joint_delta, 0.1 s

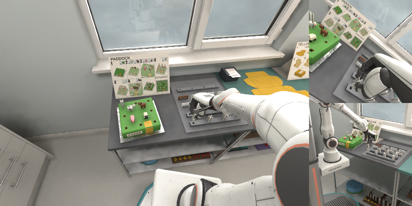R joints 11 -9 140 43 25 -77, 494 -4 123, 0 -1 -100, 96 29 0, 15, tips 22 48 176, 34 84 178, 9 84 178, -14 58 89, -30 56 80. Torso joints 501. Base. Camera 18 167 744, 64 9 -76, 14 -99 0

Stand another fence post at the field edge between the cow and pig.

R432455495364506686485t500509497i499494498m500495498r500501496l501500497 B500500500
